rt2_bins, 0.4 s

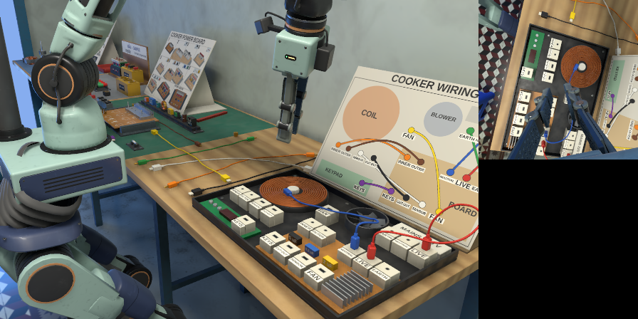R 315 -378 1015, 9 25 -96, 87 45 20, 25. Base. Camera -195 -942 1257, 53 76 -38, 82 -58 0

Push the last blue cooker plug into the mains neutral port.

0 159 130 101 159 165 98 209 128 128 128
